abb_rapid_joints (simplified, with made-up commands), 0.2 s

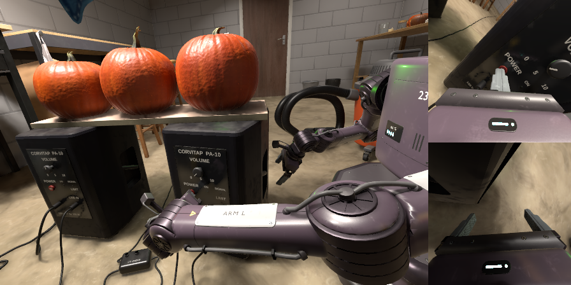R joints -29 44 -7 139 8 -90 24, 366 -317 176, 39 -39 -84, -5 -92 40, 110. L joints 73 15 -87 31 -34 64 86, 674 -2 257, 3 -98 -22, -70 -18 69, 0. Torso joints 25. Camera 469 493 633, 20 -91 -35, -98 -18 -9
T_ROB_R: MoveAbsJ [-28.7,43.6,-7.5,138.6,7.6,-90.0,24.2], v10, fine, tool0;
T_ROB_R: g_MoveTo 110.0;
T_ROB_L: MoveAbsJ [72.8,14.8,-87.1,31.3,-34.0,63.8,86.3], v10, fine, tool0;
T_ROB_L: g_MoveTo 0.0;
Set_torso [24.8];

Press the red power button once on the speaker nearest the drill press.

T_ROB_R: MoveAbsJ [-28.6,43.6,-7.5,138.6,7.5,-90.1,24.2], v10, fine, tool0;
T_ROB_L: MoveAbsJ [73.5,15.4,-89.0,29.3,-33.8,67.0,86.3], v100, fine, tool0;
T_ROB_L: g_MoveTo 40.0;
